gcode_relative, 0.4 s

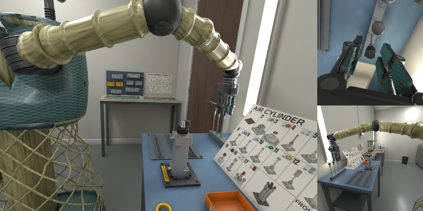R 944 -176 195, 0 0 -100, 100 -1 0, 36. Base. Camera 471 -862 376, 16 96 -22, 99 -15 6

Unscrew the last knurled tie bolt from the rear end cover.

G91 G1 X-21.3 Y-17.6 Z53.4 A-0.2 B0.3 C-11.4 S36.2
